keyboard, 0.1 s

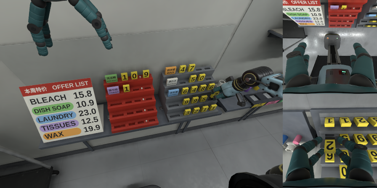R 415 509 439, -7 92 38, -98 1 -20, 35, tips 19 -26 131, 19 25 131, -19 22 131, -19 -22 131. L -141 130 265, 0 100 0, 98 0 20, 112, tips 19 66 131, 19 -66 131, -19 -66 131, -19 66 131. Base. Head -11 49. Camera 1449, 0 75 66, 100 0 0

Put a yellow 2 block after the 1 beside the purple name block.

R> a16 r9 s5 x1
